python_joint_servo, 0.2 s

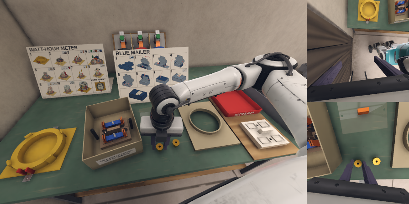R joints 88 39 -97 127 -96 84 -71, 334 -123 38, 0 0 -100, -36 -93 0, 34. L joints 150 -8 73 97 27 98 76, 139 506 413, 0 0 -100, 0 -100 0, 128. Torso joints 375. Base. Head -20 44. Camera 147 -28 488, 68 -25 -69, -34 -94 0
right.servo_j([1.542, 0.677, -1.699, 2.209, -1.678, 1.471, -1.232])
right.gripper.move(0.034)
left.servo_j([2.613, -0.134, 1.283, 1.693, 0.473, 1.718, 1.325])
left.gripper.move(0.128)
torso.move(0.375)
base.move(0.000, 0.000, 0.000)
head.move(-0.350, 0.768)

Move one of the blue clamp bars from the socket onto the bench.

right.servo_j([1.592, 0.679, -1.648, 2.214, -1.598, 1.514, -1.210])
